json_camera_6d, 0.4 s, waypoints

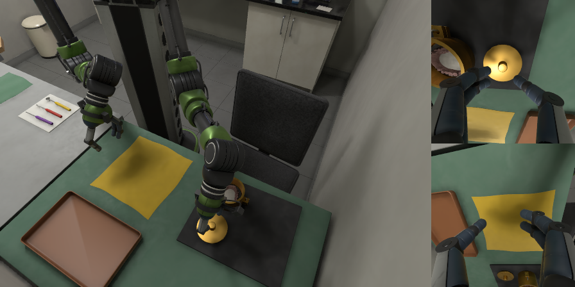R -360 -10 830, -5 69 72, 50 -61 62, 58, tips 0 -38 145, 12 37 147, -12 37 147. L -13 216 716, 0 62 78, -45 70 -56, 38, tips 0 26 145, 12 -28 146, -12 -29 146. Base. Camera 779, 0 -63 -78
{"right": {"position": [-0.360, -0.010, 0.830], "rotation": [-0.864, -0.394, 0.313, 0.500, -0.607, 0.617], "gripper": 0.058, "thumb": [0.000, -0.038, 0.145], "index": [0.012, 0.037, 0.147], "middle": [-0.012, 0.037, 0.147]}, "left": {"position": [-0.013, 0.216, 0.716], "rotation": [0.893, 0.353, -0.278, -0.450, 0.696, -0.559], "gripper": 0.038, "thumb": [0.000, 0.026, 0.145], "index": [0.012, -0.028, 0.146], "middle": [-0.012, -0.029, 0.146]}, "base": [0.000, 0.000, 0.000]}

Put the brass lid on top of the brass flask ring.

{"right": {"position": [-0.360, -0.010, 0.830], "rotation": [-0.864, -0.394, 0.313, 0.500, -0.607, 0.618], "gripper": 0.058, "thumb": [0.000, -0.038, 0.145], "index": [0.012, 0.037, 0.147], "middle": [-0.012, 0.037, 0.147]}, "left": {"position": [-0.013, 0.242, 0.745], "rotation": [0.893, 0.350, -0.283, -0.450, 0.697, -0.558], "gripper": 0.033, "thumb": [0.000, 0.026, 0.145], "index": [0.012, -0.026, 0.146], "middle": [-0.012, -0.027, 0.146]}, "base": [0.000, 0.000, 0.000]}
